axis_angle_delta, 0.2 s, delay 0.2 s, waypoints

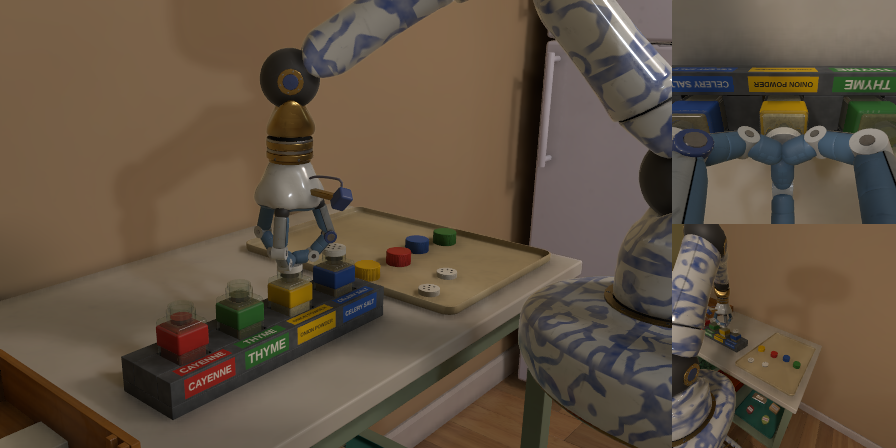R 455 298 103, 2 0 -100, 48 88 1, 0, tips 0 -9 126, 7 3 126, -6 2 126. Base. Camera -204 930 444, 64 -71 -29, -74 -67 0

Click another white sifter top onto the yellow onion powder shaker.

position: -1.6 -3.8 2.2; rotation: 0.47 -0.59 -0.65 9.5; gripper: 4.5; thumb: 0.0 -2.1 0.8; index: 1.9 1.3 0.7; middle: -2.0 1.3 0.7
base: 0.1 -0.1 0.0
